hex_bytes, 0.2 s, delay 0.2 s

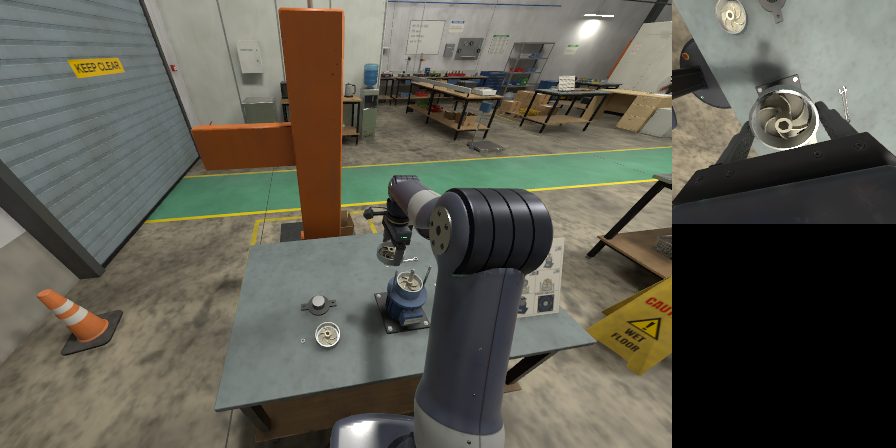R 177 507 513, 0 100 0, -15 0 99, 88. Base. Camera 1580, 0 61 79, 100 0 0

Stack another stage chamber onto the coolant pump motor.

6BC7878817E78068034B3800800800
